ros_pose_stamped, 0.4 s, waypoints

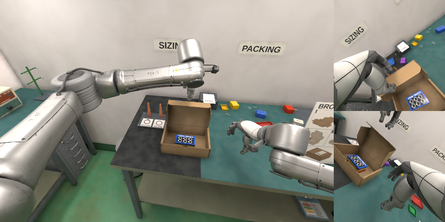R 607 -213 963, 20 7 -98, 92 32 21, 76, tips 11 5 134, 26 96 136, 7 97 135, -11 43 71. L 732 -6 1099, -1 0 -100, -100 1 1, 40, tips 14 -23 134, 26 -79 135, 7 -79 135, -11 -44 71. Base. Head 9 37. Camera 142 11 1449, 79 12 -60, 15 -99 0
right_pose: {position: {x: 0.6067, y: -0.2127, z: 0.9630}, orientation: {x: 0.577, y: 0.810, z: 0.086, w: 0.060}}
right_gripper: {position: 0.0756}
right_thumb: {thumb_x: 0.0111, thumb_y: 0.0047, thumb_z: 0.1341}
right_index: {index_x: 0.0259, index_y: 0.0964, index_z: 0.1358}
right_middle: {middle_x: 0.0066, middle_y: 0.0966, middle_z: 0.1352}
right_ring: {ring_x: -0.0106, ring_y: 0.0434, ring_z: 0.0711}
left_pose: {position: {x: 0.7319, y: -0.0064, z: 1.0991}, orientation: {x: 0.702, y: -0.712, z: -0.004, w: 0.004}}
left_gripper: {position: 0.0401}
left_thumb: {thumb_x: 0.0140, thumb_y: -0.0227, thumb_z: 0.1338}
left_index: {index_x: 0.0256, index_y: -0.0788, index_z: 0.1353}
left_middle: {middle_x: 0.0065, middle_y: -0.0792, middle_z: 0.1353}
left_ring: {ring_x: -0.0107, ring_y: -0.0437, ring_z: 0.0714}
base: {forward: 0.0000, left: 0.0000, turn_left: 0.000}
head: {pan: 0.149, tilt: 0.645}

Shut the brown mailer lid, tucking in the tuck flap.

right_pose: {position: {x: 0.6073, y: -0.2124, z: 0.9626}, orientation: {x: 0.577, y: 0.810, z: 0.086, w: 0.059}}
right_gripper: {position: 0.0761}
right_thumb: {thumb_x: 0.0109, thumb_y: 0.0048, thumb_z: 0.1341}
right_index: {index_x: 0.0259, index_y: 0.0965, index_z: 0.1358}
right_middle: {middle_x: 0.0066, middle_y: 0.0968, middle_z: 0.1352}
right_ring: {ring_x: -0.0106, ring_y: 0.0435, ring_z: 0.0708}
left_pose: {position: {x: 0.7621, y: -0.0067, z: 1.0549}, orientation: {x: 0.704, y: -0.710, z: -0.001, w: 0.001}}
left_gripper: {position: 0.0400}
left_thumb: {thumb_x: 0.0143, thumb_y: -0.0225, thumb_z: 0.1338}
left_index: {index_x: 0.0256, index_y: -0.0784, index_z: 0.1354}
left_middle: {middle_x: 0.0065, middle_y: -0.0790, middle_z: 0.1347}
left_ring: {ring_x: -0.0107, ring_y: -0.0433, ring_z: 0.0708}
base: {forward: -0.0001, left: 0.0000, turn_left: 0.000}
head: {pan: 0.148, tilt: 0.645}
